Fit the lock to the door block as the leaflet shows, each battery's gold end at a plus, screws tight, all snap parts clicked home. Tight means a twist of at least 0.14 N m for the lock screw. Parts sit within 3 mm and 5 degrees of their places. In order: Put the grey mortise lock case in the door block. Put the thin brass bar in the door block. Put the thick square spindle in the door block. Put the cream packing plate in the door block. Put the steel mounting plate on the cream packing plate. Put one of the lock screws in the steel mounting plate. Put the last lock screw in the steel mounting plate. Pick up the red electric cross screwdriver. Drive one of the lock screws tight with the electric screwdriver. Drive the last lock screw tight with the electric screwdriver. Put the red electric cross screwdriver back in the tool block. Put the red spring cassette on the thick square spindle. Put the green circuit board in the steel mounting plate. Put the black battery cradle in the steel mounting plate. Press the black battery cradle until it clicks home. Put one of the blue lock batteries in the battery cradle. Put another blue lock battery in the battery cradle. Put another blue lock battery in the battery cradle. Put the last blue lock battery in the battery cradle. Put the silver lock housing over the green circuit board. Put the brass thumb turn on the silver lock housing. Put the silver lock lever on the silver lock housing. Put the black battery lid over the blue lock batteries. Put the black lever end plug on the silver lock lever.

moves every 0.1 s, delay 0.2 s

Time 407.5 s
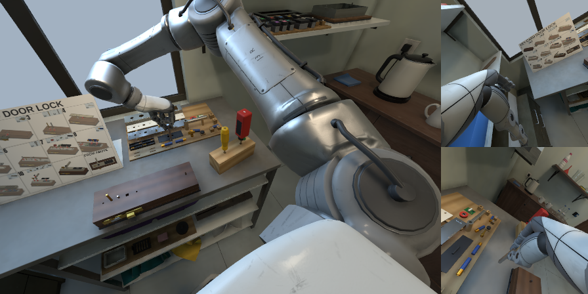C546 R454602368507600504593492535000t517543634i518560636m507549568r489547560e501518352 L350549215500600500563500422104t509510633i525388635m507387635r489387631e385553129 E461546

R476503452t504527488
R476503452t504527488
R476504452t504527488
R476505452t504527488
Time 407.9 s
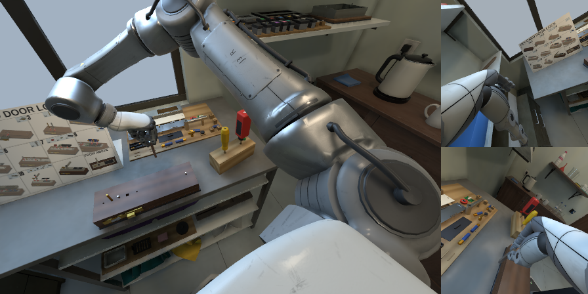C546 R443603347507600503593492535000t517543634i518560636m507549568r489547560e488517344 L350549216500600500563500422104t509510633i525388635m507387635r489387631e385553129 E461546

R477506454t504527488e470509475
R479507457t504527488e470501469
R484507466t504527488e476500473
R489507477t504527488
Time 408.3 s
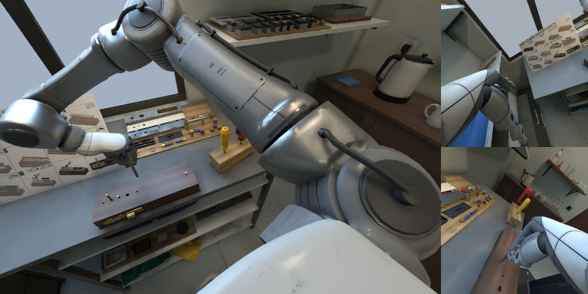C546 R433606327507600503593492535000t517543634i518560636m507549568r489547560e476520333 L350549216500600500563500422104t509510633i525388635m507387635r489387631e385553129 E461546

R495509489499499501500t504527488
R500509497t504527488i505472486
R502505500t504527488
Rt504527488
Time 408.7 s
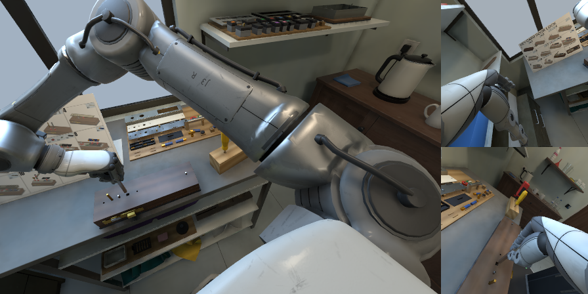C546 R428610319507600503593493536000t517543634i518560635m507549568r489547560e471522329 L350549216500600500563500422104t509510633i525388635m507387635r489387631e385553129 E461546

Rt504527488
Rt504527488
Rt504527488
Rt504527488
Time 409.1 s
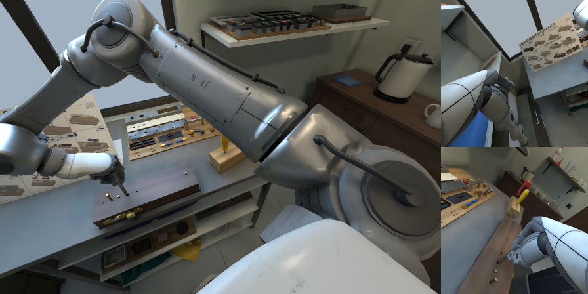C546 R428610319507600503593493536000t517543634i518560635m507549568r489547560e471522329 L350549216500600500563500422104t509510633i525388635m507387635r489387631e385553129 E461546

Rt504527488
R502499501t504527488
Rt504527488
Rt504527488
Rt504527488
Rt504527488
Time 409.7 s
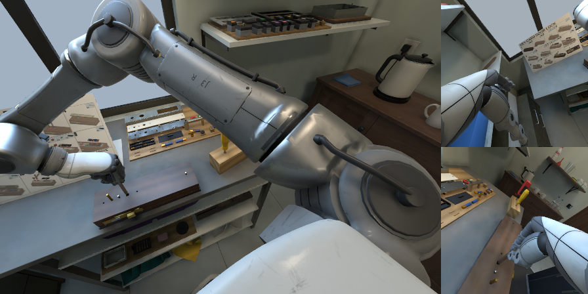C546 R428610319507600502593493536000t517543634i518560635m507549568r489547560e472522329 L350549216500600500563500422104t509510633i525388635m507387635r489387631e385553129 E461546

R501500499501500500500t504527488
R501502498502500499500t504527488
R501503498t504527488
R501503499t504527488
R501503500t504527488
R502504500t504527488
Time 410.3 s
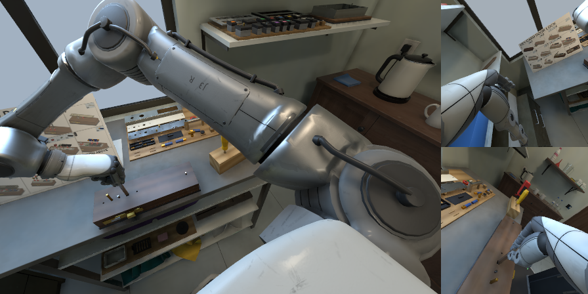C546 R428612319508600504593491536000t517543634i518560635m507549568r489547560e470523328 L350549216500600500563500422104t509510633i525388635m507387635r489387631e385553129 E461546

R502504500t503527488
Rt503527488
Rt503527488
Rt503527488
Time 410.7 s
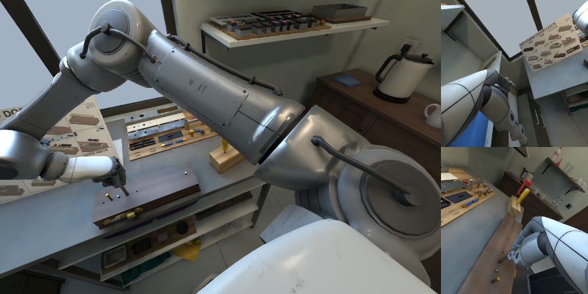C546 R428614319508600504593491536000t517543634i518560635m507549568r489547560e470524328 L350549216500600500563500422104t509510633i525388635m507387635r489387631e385553129 E461546

Rt503527488
R501500499t503527488
R501503499t503527488
R501507500t503527488
R502511500t503527488
R502513500t503527488
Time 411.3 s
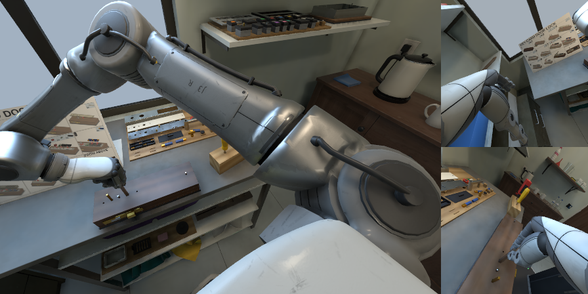C546 R428615319508600504593491536000t517543634i518560635m507549568r489547560e470525328 L350549216500600500563500422104t509510633i525388635m507387635r489387631e385553129 E461546

R502514500t503527488
R501511500t503527488
R501507500t503527488
R501504500t503527488
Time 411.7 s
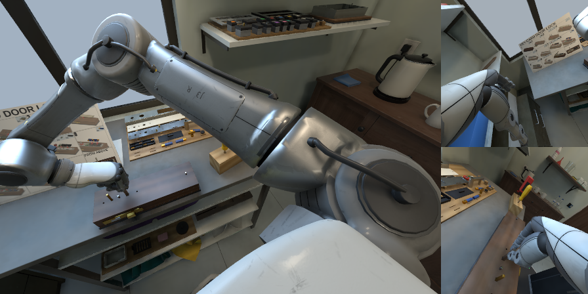C546 R428621319508600504593491536000t517543634i518560635m507549568r489547560e469529328 L350549216500600500563500422104t509510633i525388635m507387635r489387631e385553129 E461546

R502501499t503527488
Rt503527488
Rt503527488
R501499500t503527488
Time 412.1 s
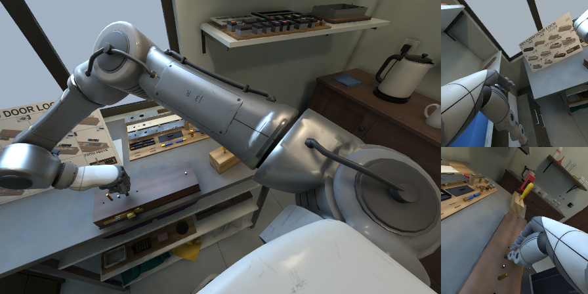C546 R428622319508600504593491536000t517543634i518560635m507549568r489547560e468530328 L350549216500600500563500422104t509510633i525388635m507387635r489387631e385553129 E461546

Rt502514495i503485494
Rt500499500i500499500
Ri500501500
Ri499501500
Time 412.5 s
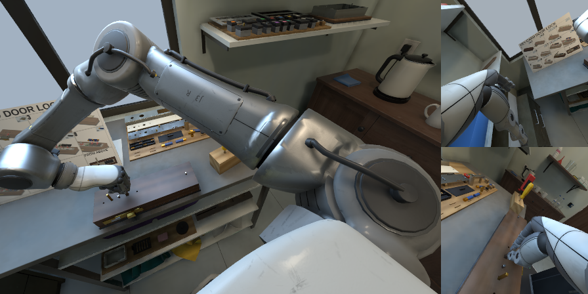C546 R428622319508600504593491536000t517542634i518561636m507549568r489547560e468530328 L350549216500600500563500422104t509510633i525388635m507387635r489387631e385553129 E461546

Rt500500499
Ri500501500
Rt499496499i499504499m500500501
Rt499494500i499505499m500500502r500498505
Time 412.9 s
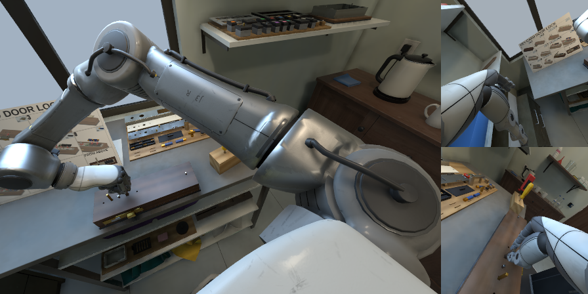C546 R428622319508600504593491536000t517540634i517563636m507549568r489547560e468530328 L350549216500600500563500422104t509510633i525388635m507387635r489387631e385553129 E461546

Rt499495501m500499508r500497507
Rt500498501i500501501m500499505r500497507
R501496500m499499507r500499506
R502490500m499500506
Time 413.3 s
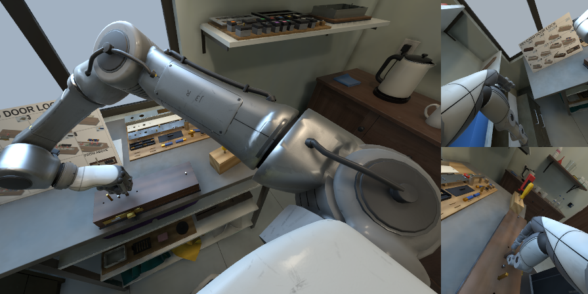C546 R428622319508600504593491536007t516534634i517568635m507548573r489544566e468530328 L350549216500600500563500422104t509510633i525388635m507387635r489387631e385553129 E461546

R502485500
R502482500r500500501
R501485500m500500501
R501491500
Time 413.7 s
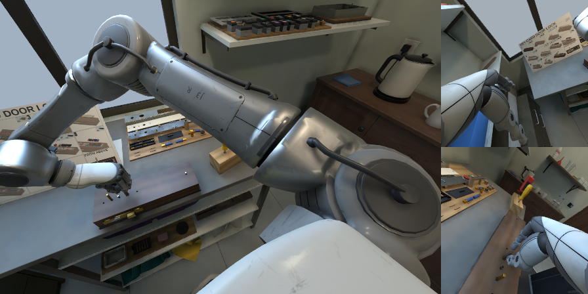C546 R428618319507600504593492536006t516535635i517567636m507547579r489544571e470527328 L350549216500600500563500422104t509510633i525388635m507387635r489387631e385553129 E461546

hold
hold
hold
Rt500499500i500502500m500500501
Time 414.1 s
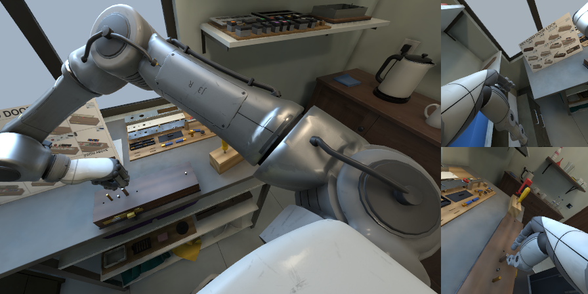C546 R428615319507600504593491536006t516535635i517567636m507547580r489543571e470525328 L350549216500600500563500422104t509510633i525388635m507387635r489387631e385553129 E461546

Rt498490502i500513502m499501512
Rt496474502i501527502m498514536
Rt494462499i504537499m498545550
Rt495466497i507531497m499560540
Ri507519497m502548518
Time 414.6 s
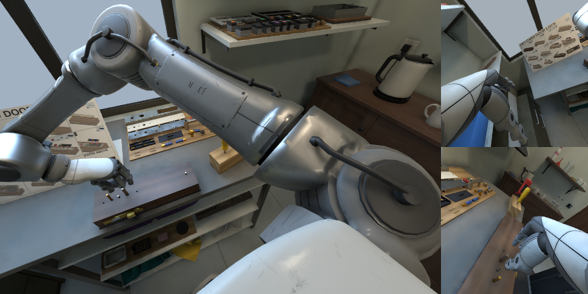C546 R428615319508600504593491536051t512511637i518593638m505562618r489543571e470525328 L350549216500600500563500422104t509510633i525388635m507387635r489387631e385553129 E461546

Rm503526502
Rm502509499
hold
R501500503500499500500t501505501i500497501m500496500
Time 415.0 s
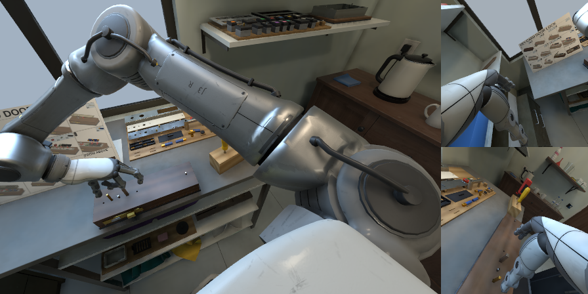C546 R428615319508600504593491536104t509490633i525612635m507612635r489543571e470525328 L350549216500600500563500422104t509510633i525388635m507387635r489387631e385553129 E461546

R501500510500496500500t501509501i500493501m500492500
R501500519500491500500t502511500i500490500m500489500
R501501528500487501500t502510500i501490500m500489500
R501502534500484501500t502509500i501491499m500489500
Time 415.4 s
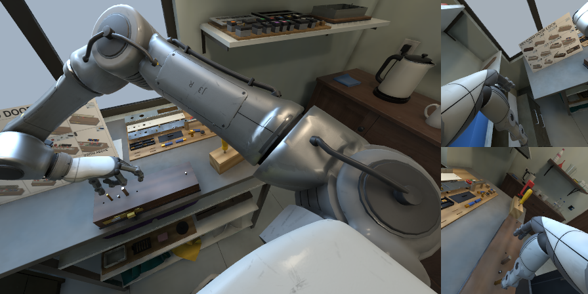C546 R428615323508600504590491542089t510499634i525604636m507605635r489543571e471525329 L350549216500600500563500422104t509510633i525388635m507387635r489387631e385553129 E461546

R501501538500482501500t502509500i500491500m500489500
R501501539500482501500t502510500i500490500m500489500
R501502540500482501500t501509500i500490500m500495500
R501502540500481500500t501503500i500496500m500495500
